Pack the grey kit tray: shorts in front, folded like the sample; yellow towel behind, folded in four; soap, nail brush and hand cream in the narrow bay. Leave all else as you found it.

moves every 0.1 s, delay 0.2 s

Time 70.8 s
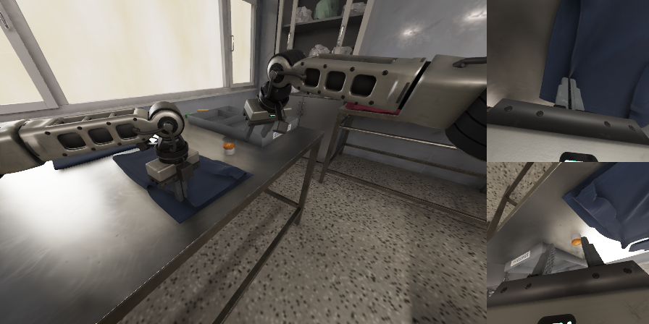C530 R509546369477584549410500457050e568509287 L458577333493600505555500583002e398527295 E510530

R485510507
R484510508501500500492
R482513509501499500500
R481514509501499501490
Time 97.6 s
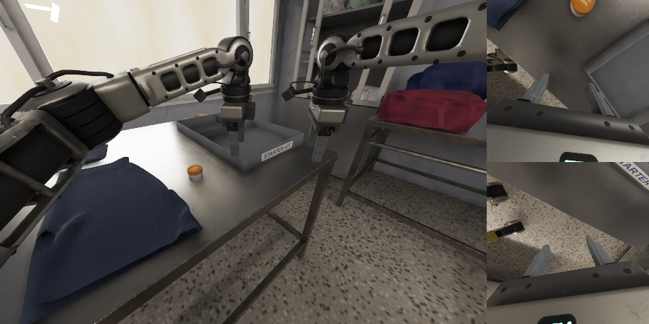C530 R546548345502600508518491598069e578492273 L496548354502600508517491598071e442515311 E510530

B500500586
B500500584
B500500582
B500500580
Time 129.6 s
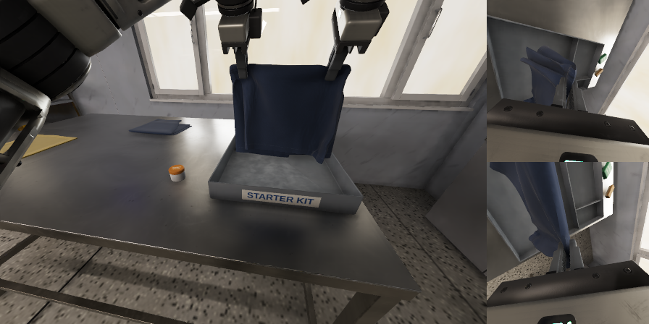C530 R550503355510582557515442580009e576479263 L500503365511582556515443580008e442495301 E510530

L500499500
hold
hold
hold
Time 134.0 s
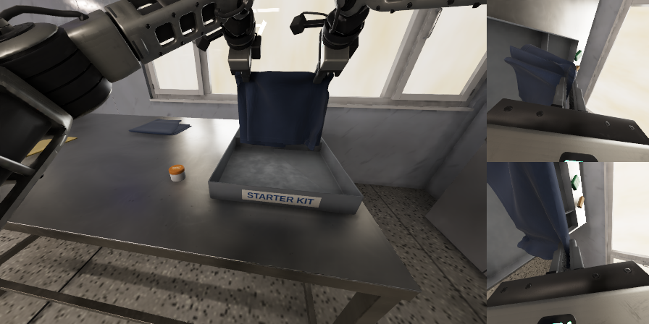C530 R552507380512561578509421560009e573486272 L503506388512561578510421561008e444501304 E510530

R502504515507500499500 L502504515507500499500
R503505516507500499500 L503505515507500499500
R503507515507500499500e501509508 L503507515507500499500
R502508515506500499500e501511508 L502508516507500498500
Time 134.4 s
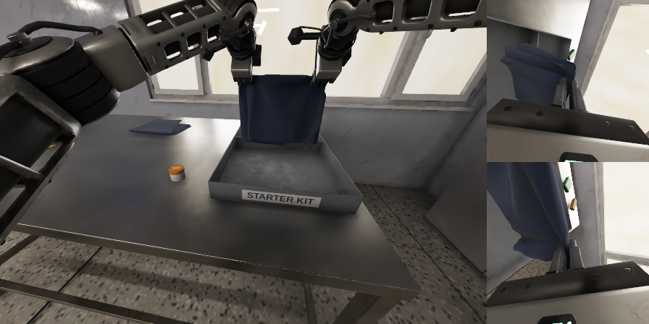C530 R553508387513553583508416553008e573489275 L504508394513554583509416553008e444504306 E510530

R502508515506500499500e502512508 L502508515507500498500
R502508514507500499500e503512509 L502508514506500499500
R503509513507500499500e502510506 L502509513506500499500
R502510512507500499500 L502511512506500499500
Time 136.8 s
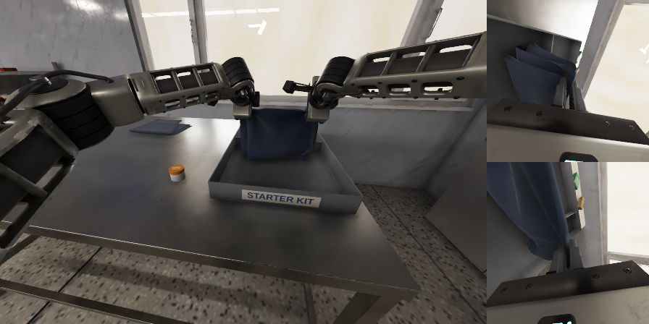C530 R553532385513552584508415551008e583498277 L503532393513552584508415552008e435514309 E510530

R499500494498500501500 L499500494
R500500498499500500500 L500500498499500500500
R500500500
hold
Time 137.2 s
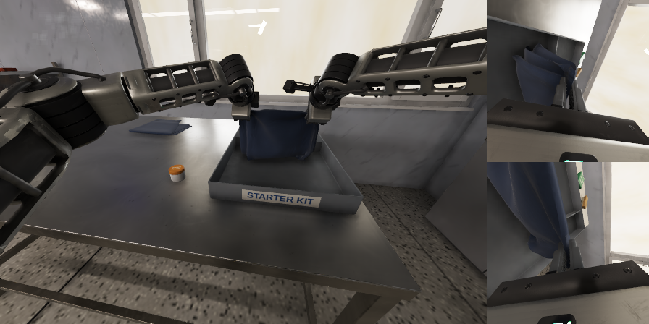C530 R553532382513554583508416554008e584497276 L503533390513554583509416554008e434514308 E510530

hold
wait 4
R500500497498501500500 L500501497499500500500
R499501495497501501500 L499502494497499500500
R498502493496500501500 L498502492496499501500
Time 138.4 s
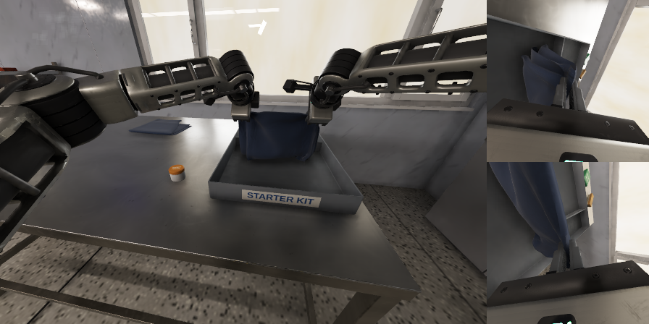C530 R552534379513559580510419559008e585496275 L503534387512559580509419559008e434513308 E510530

R498504488494500501500 L498505488494500501500
R499505488494500501500 L498505488494500501500
R498506488494500501500 L498506488494500501500
R498506489494500501500 L498506488494500501500
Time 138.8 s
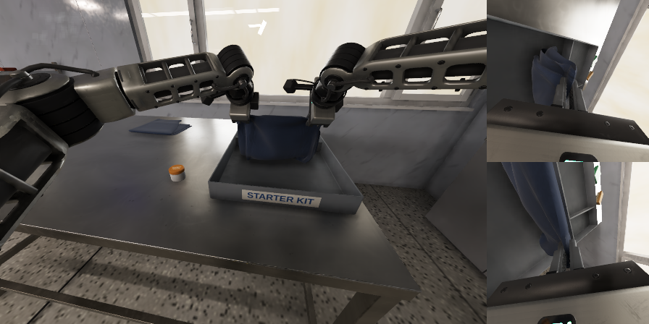C530 R551536374511567573511426566008e586496274 L502536381511567573510426566008e433513308 E510530

R498506489494500501500 L498506489494500501500
R499506490494500501500 L499506490494500501500
R499506490495500501500 L499506491495500500500
R499505492496500500500 L499505492496500500500
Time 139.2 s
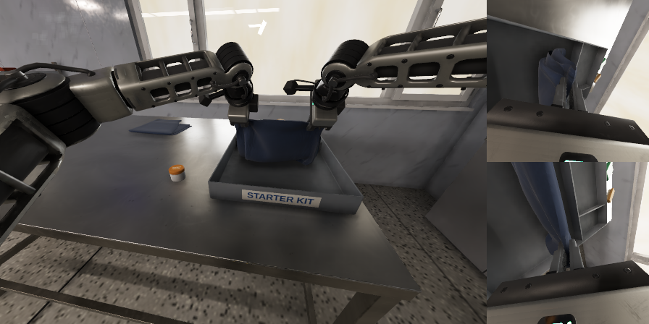C530 R551539369511573568512431572008e587496274 L501538377510572568511431572008e432513308 E510530

R499504493497500500500 L498504493496499501500
R499502496498500500500 L499502496
hold
hold
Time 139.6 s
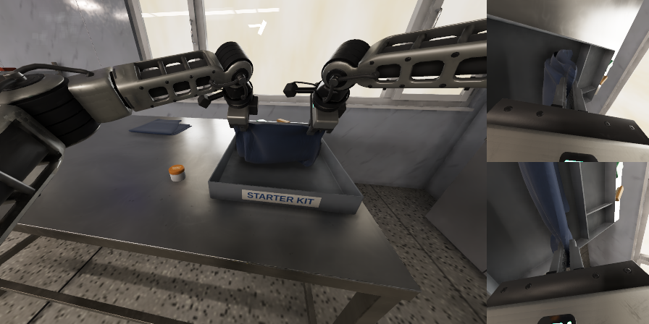C530 R550541366510576564512435575008e588496273 L501541374509577564511436576008e432513308 E510530

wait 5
R499496501 L499496501
R498492502501501500500 L498492502501500500500
R497488503502501500500 L497488502502500499500
R498487503502500500500 L497487503502501499500
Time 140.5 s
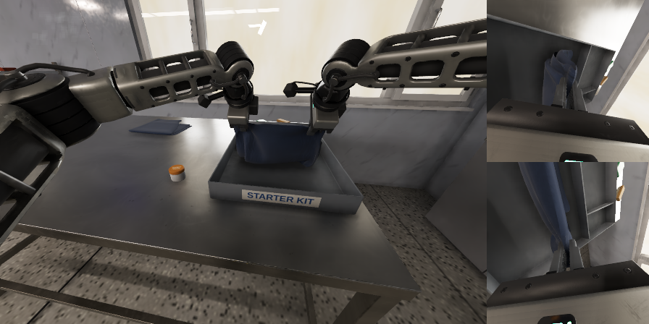C530 R550540366510576564512436576008e587496273 L501540374509577564511436576008e432513308 E510530

R498487504503500500500 L498487505503501500500
R499487505503500500500 L498487506503500500500
R499486506503500499500 L499486506503500500500
R500486507503500499500e494495499 L499486506503500499500
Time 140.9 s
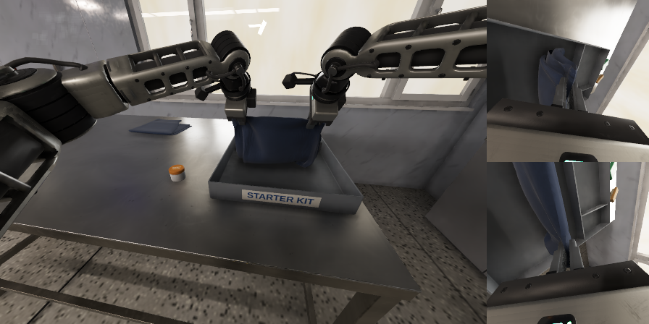C530 R549535368511574566512433573008e586494273 L500534376510574567512433573008e432511307 E510530

R500486508503500499500 L500486507503500499500
R501486509504500500500 L500487509504500499500
R502488509504500500500 L502488510504500500500
R504489510505500499500 L503488510505500500500
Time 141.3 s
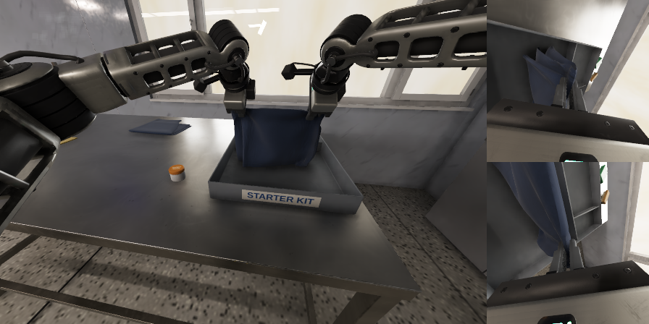C530 R549529371511571569512430570008e583493273 L499529379511571569511430571008e432510307 E510530

R505489512506500499500 L505488511506500499500
R507488513506500499500 L506488513506500499500
R508489514506500499500 L508489514506500499500e510495500
R509489515507500499500 L509490515506500499500
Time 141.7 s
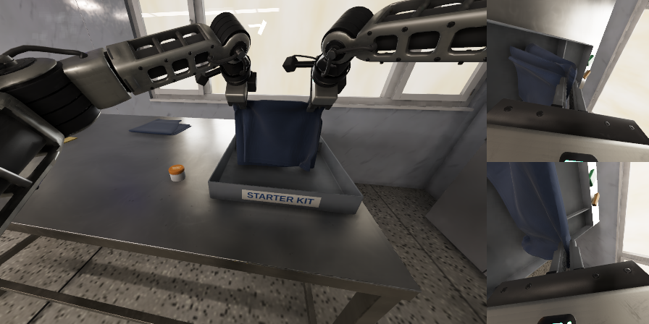C530 R550524375512566574511425565008e582493274 L500524383512566574510425565008e435508307 E510530

R510492515507500499500 L509491515506500499500
R510494515506500499500 L509494515506500499500
R509496514505500499500 L509496514506500499500
R509498512505500499500 L508499513505500499500
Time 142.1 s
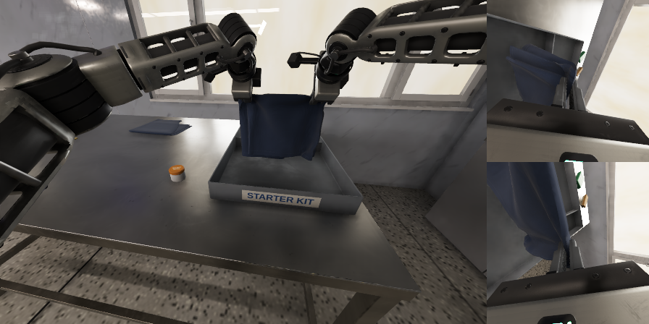C530 R554521382512559580510419558008e582495275 L505520390513559580509419558008e441508307 E510530

R509500512505500499500 L509500512505500499500
R509501512504501499500 L509501511504500500500
R509501511503501499500 L508501511504500500500
R508502510503500500500 L507502510504500499500
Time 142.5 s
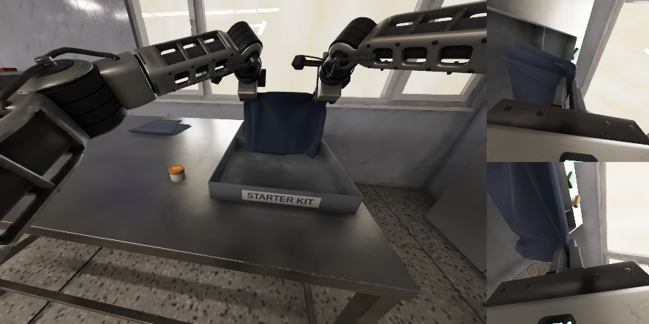C530 R558520387513554583509416553008e582497277 L508520395514554583508416553008e444509308 E510530

R508503509504500500500 L508502509503500499500
R508503508503500499500 L508503508503500500500
R507502507503500499500 L507503507503500500500
R506503507 L505503507
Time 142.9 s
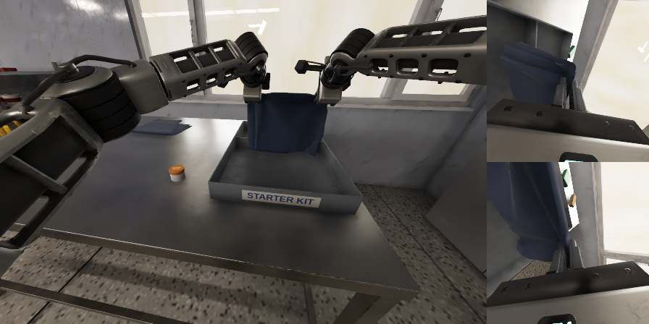C530 R562521392514549586508413549008e582500279 L512521400514550586508413549008e450511308 E510530

R504503504502500500500 L503502504501500499500
hold
hold
hold
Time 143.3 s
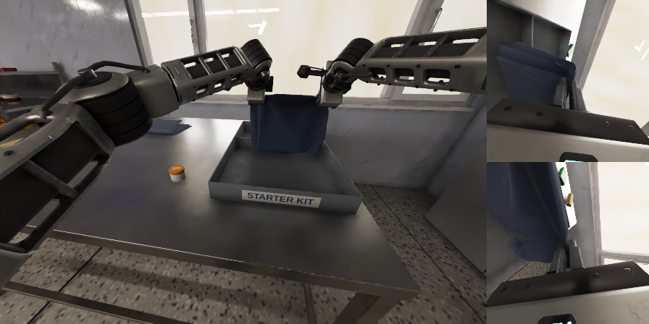C530 R564523394514547587508412547008e582501279 L514522402514548587508412547008e453512309 E510530

R500499500
L500499500
hold
hold
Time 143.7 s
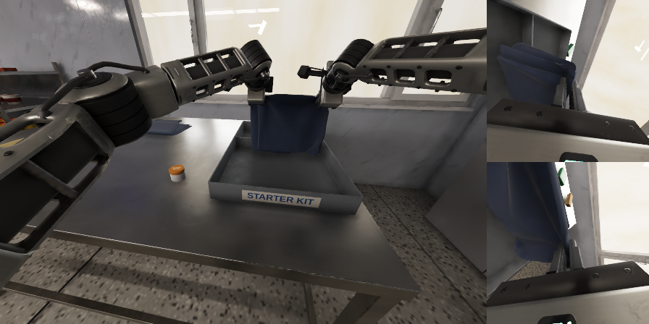C530 R564522394514547587508412546008e582501279 L514522402514548587507412547008e452512309 E510530

hold
hold
hold
hold
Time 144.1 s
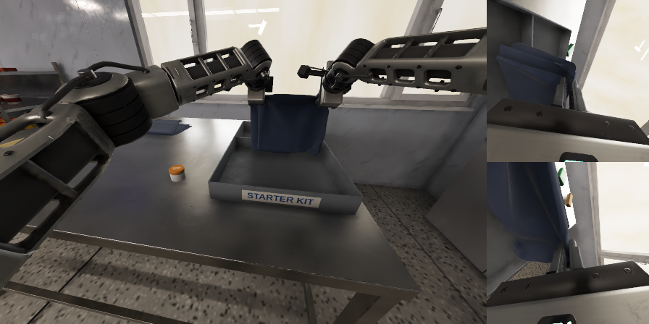C530 R564522394514547587508412546008e582501279 L514522402514548587507412547008e453512309 E510530

hold
hold
hold
hold
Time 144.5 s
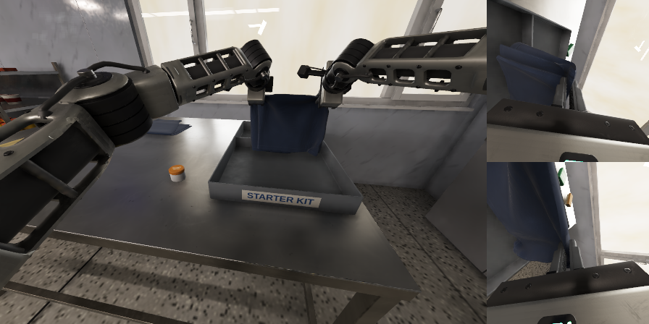C530 R564522394514547587508412546008e582501279 L514522402514548587507412547008e453512309 E510530

R500502500 L500502500
R501504501 L501504501501500500500
R501506501 L501506501
R501506501 L501506501
R500506500 L500506501501499500500
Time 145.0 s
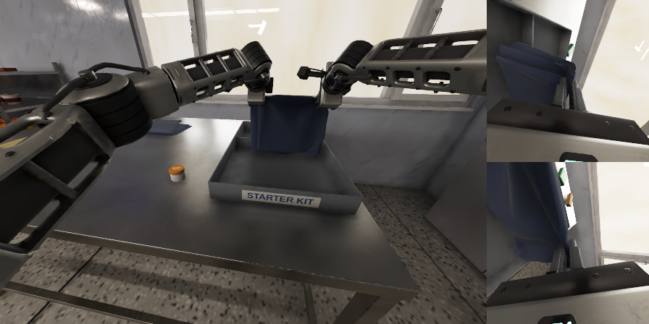C530 R564524395514547587508412546008e582502280 L514524402514547587507412547008e452513309 E510530

R500506500 L500506501
R501506500 L501506500
R500506500 L500506500
R498506500 L498506500
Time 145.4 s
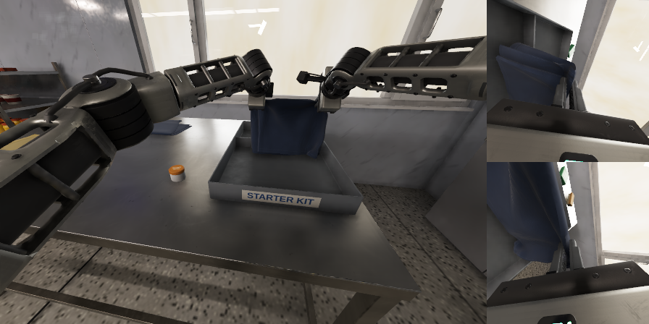C530 R564526395514547587508412546008e583502280 L514526403514547587507412546008e452514309 E510530

R496506500499500500500 L495506500
R493506499 L493506499499500501500
R490505499499500500500 L491505499
R490504499 L490504499
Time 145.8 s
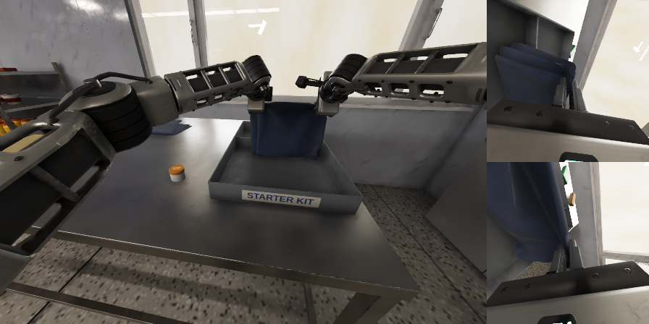C530 R563529395514548587508412547008e582503280 L513529403513547587507412546008e450515310 E510530

R490503499499500500500 L490503499499500500500
R491502499499500500500 L491502499
R490501499499500500500 L491501499499500500500
R490501499499500500500 L490500499499500500500
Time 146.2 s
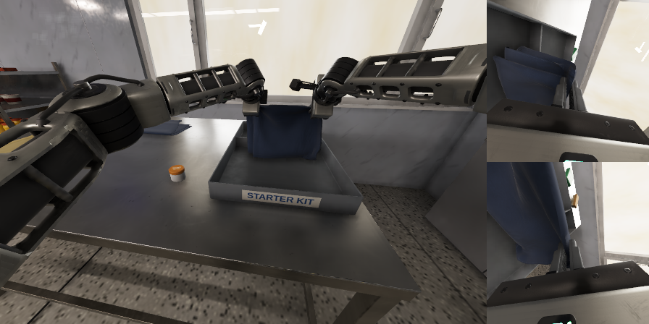C530 R559531394514549586508413548008e581503281 L510531402513548587508412548008e447516310 E510530

R491501499498500500500 L490500499499500500500
R491500499 L491500499499500500500
R491500499499500500500 L491501498499500500500
R491500498499500501500 L491501498499500500500
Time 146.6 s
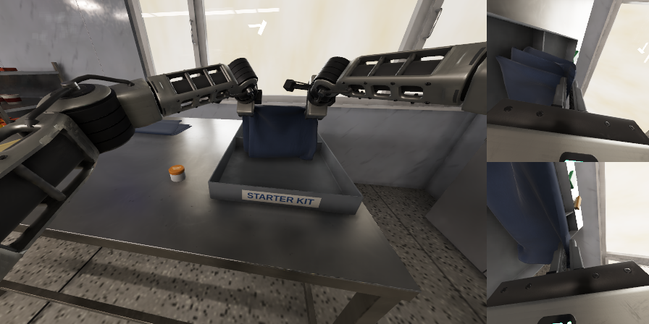C530 R555532394514551585508414550008e578503282 L506531402513550586508413549008e443516310 E510530

R492500498 L492500498499500500500
R493501498499500500500 L492500498498500500500
R493501497499500500500 L493500498
R493500497499500500500 L493501498499500501500
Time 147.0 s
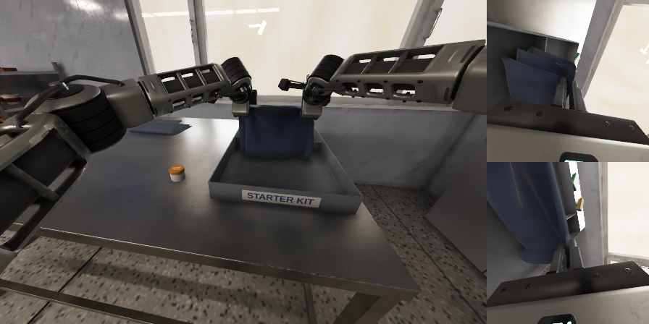C530 R552532393513553584509415552008e576503283 L502532401513552585508414551008e439516310 E510530

R494500498499500500500 L494501497
R495500498 L495500498
R497500498 L495500498499499500500
R498500499500500500500
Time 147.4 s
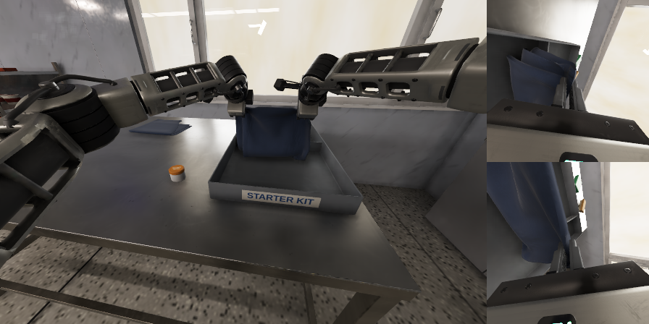C530 R549532392513554583508416553008e575502283 L499532400513553584509415553008e437516310 E510530

L499500499500500500500
hold
hold
hold
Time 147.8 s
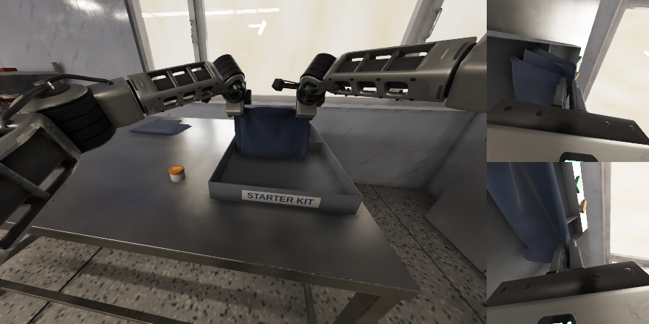C530 R548532392513554583508416554008e575502283 L498532400513554583508416553008e436516309 E510530

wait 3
R500500497499500500500 L500500497499500500500
R500500493498500500500e501494496 L499500494498500500500
R499500491498500501500 L499500492498500500500e496495498
R499501491497500501500 L499500491498500500500
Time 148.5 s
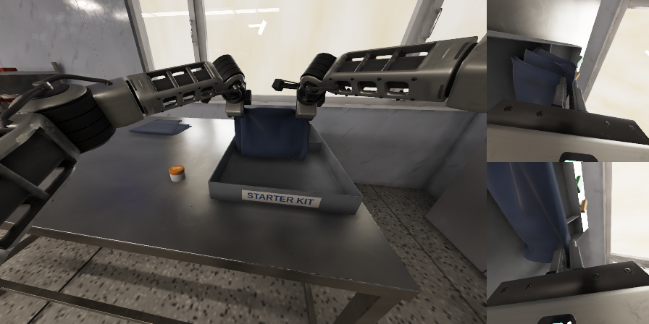C530 R548533391513555582508417555008e575502283 L498533399513555582509417554008e436516309 E510530

R500501491497500501500 L499501490497500501500
R499502490497500500500 L498502490497500501500
R499502489497500500500 L498502489497500500500
R498503488497500501500 L498502489496500500500
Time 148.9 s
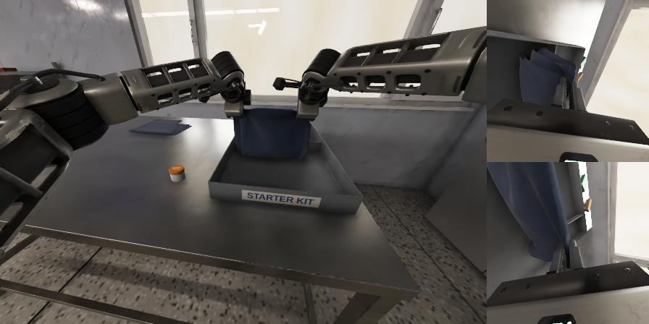C530 R547533387513559580509419558008e576500281 L497533395512558580509419558008e434514309 E510530

R499502488496500501500 L499502488496500501500
R499503487496500501500 L499503488496500501500
R498504487496500501500 L498504487496500500500
R499504487496500501500 L498504487495500500500
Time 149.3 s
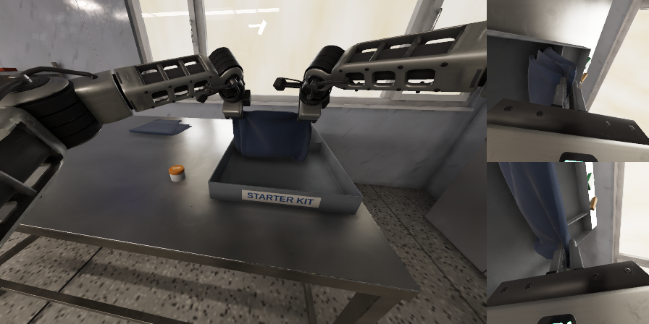C530 R547534382512563576510423563008e579498279 L497534390512563577510422562008e431513308 E510530

R499504487495500500500 L499505486495500501500
R499505486495500500500 L499506486495500501500
R498507486495500501500 L498507486495500501500
R498508485495500501500 L498507486495500501500
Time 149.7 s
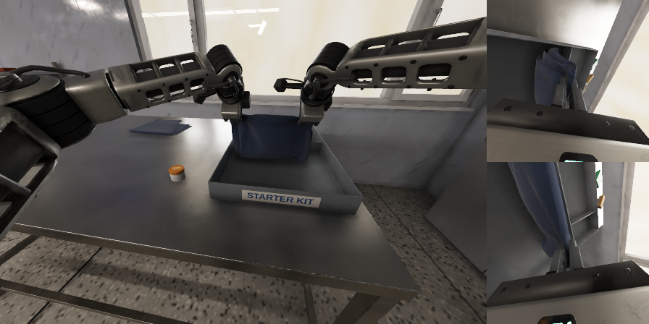C530 R546536377511568573510426567008e581497278 L496536385512568573510426567008e430513307 E510530

R499508486495500501500 L498507486495500501500
R498508486495500501500 L498508486495500501500
R498509487494500501500 L498509487495500501500
R499509487495500501500 L499510488495500501500
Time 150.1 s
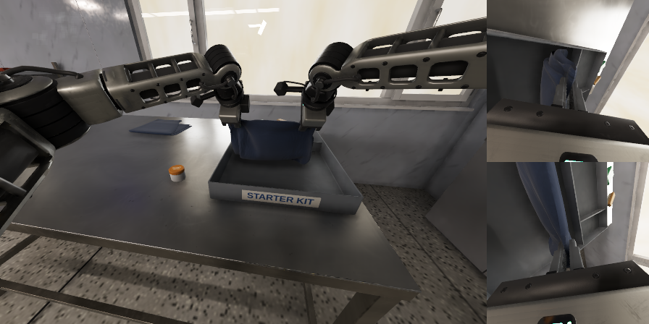C530 R545540370510573567511432573008e583496276 L495540378511573567511432572008e427514307 E510530

R499510488495500501500 L499511488495500501500
R499511489495500500500 L499512488495500501500
R499513489495500500500 L498512489495500501500
R499513489496500501500 L499513490496500500500
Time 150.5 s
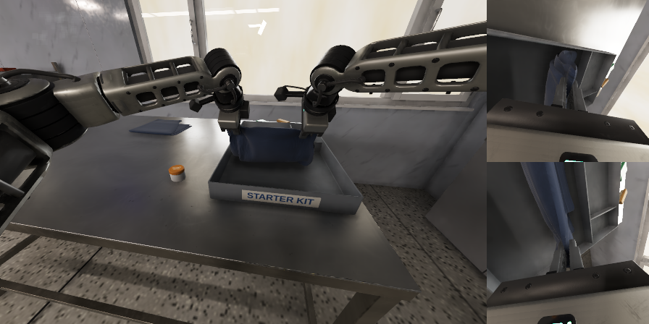C530 R545544366509578562512437577008e585496275 L495544373510577563512437576008e426514307 E510530

R499513489496500501500 L499513490496500500500e497501499
R499513490496500501500 L499513490495500501500
R499514490495500500500e501501500 L499512490495500501500
R499513490495500500500e500499500 L499513490496500501500
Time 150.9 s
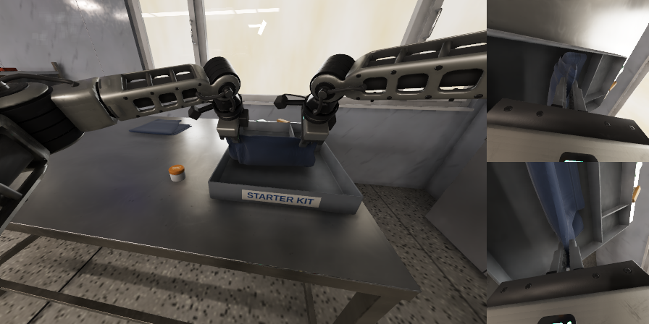C530 R544549361508581557512442580008e586497275 L495549369510581558513442580008e425515307 E510530

R499512490496500501500 L498513491496500501500
R499512491496501501500 L498513491496500501500
R500512491496501500500 L499512491496500501500
R499512491497500500500 L499512491496500500500
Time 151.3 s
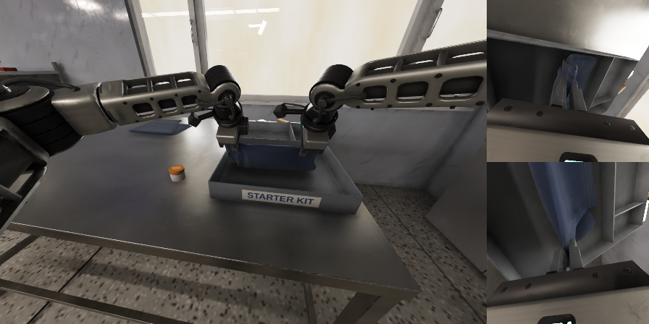C530 R544554357508585552513447584008e587498275 L494555365508585553513447584008e424516307 E510530

R499512491497500501500 L499511491496500500500
R499511492497500501500 L499511492497500501500
R499511492496500500500 L499511492497500501500
R499510493496500500500 L499511492497500501500
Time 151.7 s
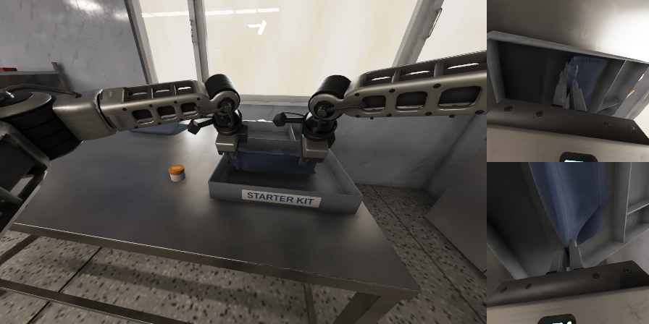C530 R543560353507587548514451586008e588499275 L494560361508587548514451586008e423518307 E510530

R499510493497500501500 L499510493496499500500
R499510493497500501500 L499510494496500500500
R500509493497500501500 L499509494497500500500
R499509494497500500500 L499509494497500501500
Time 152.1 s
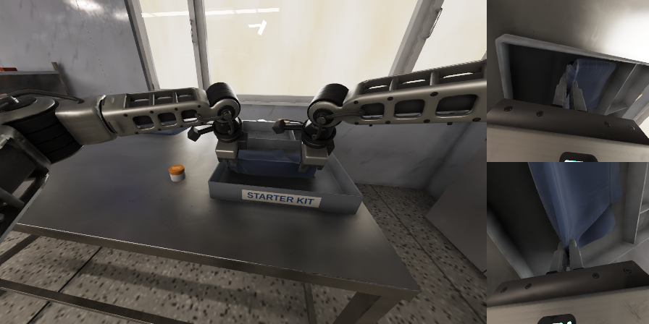C530 R543565350507590544514456589008e589501276 L493565358507590543514456589008e423520307 E510530

R499508495497500500500 L500508494
R500508495497500500500 L500508495498500500500
R500507495498500501500 L499507495498500500500
R500506496498500501500 L499506496497500500500
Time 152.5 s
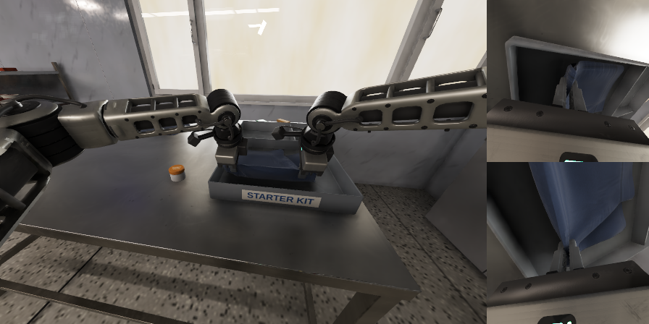C530 R543568348506591540514459590008e589501276 L493568356506591541514459590008e422521307 E510530

R500503498
L500501499
hold
hold
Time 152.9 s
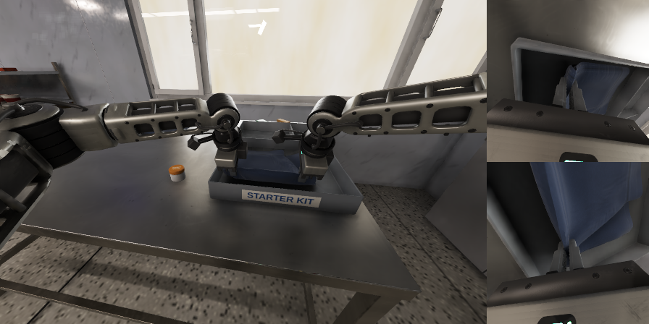C530 R543570347506592538514461591008e590502276 L493570355507592538514461591008e422522308 E510530

R500502498 L500502499500500501500
R500504496500500499526 L500504497501500501526
R500504496 L500504496
R500501498 L500501497
R500498497 L500498497
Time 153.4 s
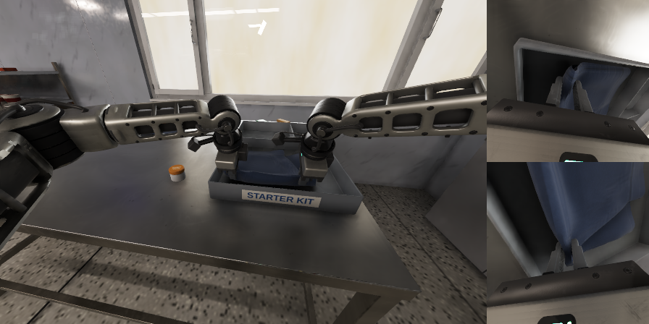C530 R543571346506592538514461591034e590502276 L493571354506592539515460591034e422523308 E510530

R499495495 L500495496
R498490493 L499490494
R498486492 L498485491
R499481490 L498481489499500500500
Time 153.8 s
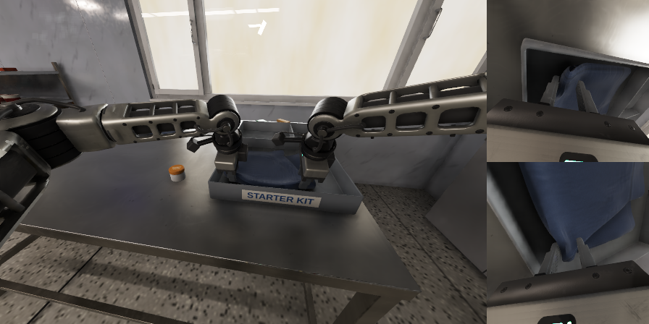C530 R542570344506592538514461591034e590502276 L493570352506592539514460591034e422522307 E510530

R498478488498500501506 L499478489498500501506
R498475488497500501500e501487490 L498475488497500501500
R498472488497500500511 L498472487497500500505
R498468485497500500500 L497468485497500500500
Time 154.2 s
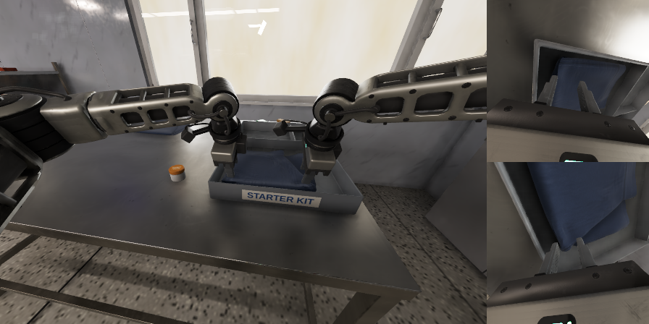C530 R542561340506593537514463592034e592498273 L492561348505593538515462591040e421519306 E510530

R498467484496500501516 L498467484496500501505e503481495
R498468484495500501500 L499468484495500501500e504481495
R497471486495500500500 L498470486495500501500
R497476489496500500500 L498476489496500501500
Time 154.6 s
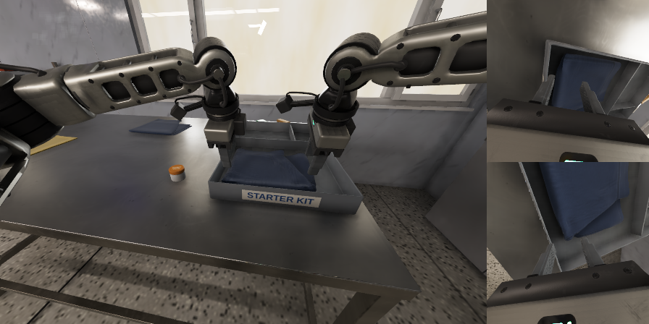C530 R541548333505594532515467593050e592493268 L491548341505594533515467593050e421512304 E510530

R498483492497500500500 L499483492497500501500
R500491496 L500492496
hold
hold
